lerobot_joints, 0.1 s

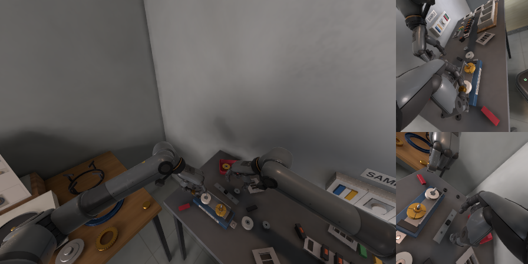R joints 37 57 -43 122 63 -61 5, 530 -86 123, 1 0 -100, 56 83 1, 33, tips 17 12 123, 27 80 125, 6 44 75, -13 40 66. L joints 25 51 -30 126 77 -75 -25, 458 88 114, -1 0 -100, -14 99 0, 4, tips 17 -31 107, 25 -58 109, 6 -45 65, -13 -42 58. Torso joints 695. Base. Camera 139 15 621, 83 15 -54, 18 -98 0
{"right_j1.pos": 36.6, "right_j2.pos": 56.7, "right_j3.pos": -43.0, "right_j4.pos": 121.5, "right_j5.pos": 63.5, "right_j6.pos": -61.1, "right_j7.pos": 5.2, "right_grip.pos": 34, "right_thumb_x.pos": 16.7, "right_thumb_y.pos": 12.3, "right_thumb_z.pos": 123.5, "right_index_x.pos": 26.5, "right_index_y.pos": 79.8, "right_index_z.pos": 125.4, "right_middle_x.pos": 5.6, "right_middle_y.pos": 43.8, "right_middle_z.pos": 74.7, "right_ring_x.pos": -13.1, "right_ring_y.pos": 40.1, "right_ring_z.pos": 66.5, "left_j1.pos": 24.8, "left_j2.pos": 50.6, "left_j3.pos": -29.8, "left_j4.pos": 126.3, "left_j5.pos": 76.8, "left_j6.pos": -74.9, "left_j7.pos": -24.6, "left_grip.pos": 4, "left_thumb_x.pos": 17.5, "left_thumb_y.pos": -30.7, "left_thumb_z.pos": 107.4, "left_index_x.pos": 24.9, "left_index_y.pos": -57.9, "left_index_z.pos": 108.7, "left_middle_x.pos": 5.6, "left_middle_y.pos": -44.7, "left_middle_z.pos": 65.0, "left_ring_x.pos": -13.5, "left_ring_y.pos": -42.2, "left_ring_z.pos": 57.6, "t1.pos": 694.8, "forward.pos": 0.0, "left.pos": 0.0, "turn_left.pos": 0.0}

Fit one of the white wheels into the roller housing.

{"right_j1.pos": 35.7, "right_j2.pos": 59.6, "right_j3.pos": -40.6, "right_j4.pos": 120.1, "right_j5.pos": 67.7, "right_j6.pos": -60.4, "right_j7.pos": 1.1, "right_grip.pos": 34, "right_thumb_x.pos": 16.7, "right_thumb_y.pos": 12.1, "right_thumb_z.pos": 123.5, "right_index_x.pos": 26.0, "right_index_y.pos": 80.1, "right_index_z.pos": 125.4, "right_middle_x.pos": 5.6, "right_middle_y.pos": 43.9, "right_middle_z.pos": 74.9, "right_ring_x.pos": -13.2, "right_ring_y.pos": 40.1, "right_ring_z.pos": 66.6, "left_j1.pos": 32.1, "left_j2.pos": 44.6, "left_j3.pos": -35.5, "left_j4.pos": 118.7, "left_j5.pos": 76.7, "left_j6.pos": -75.8, "left_j7.pos": -29.2, "left_grip.pos": 0, "left_thumb_x.pos": 18.5, "left_thumb_y.pos": -34.7, "left_thumb_z.pos": 106.3, "left_index_x.pos": 24.9, "left_index_y.pos": -53.1, "left_index_z.pos": 105.9, "left_middle_x.pos": 5.6, "left_middle_y.pos": -44.7, "left_middle_z.pos": 64.9, "left_ring_x.pos": -13.4, "left_ring_y.pos": -42.2, "left_ring_z.pos": 57.5, "t1.pos": 694.5, "forward.pos": 0.0, "left.pos": 0.0, "turn_left.pos": 0.0}
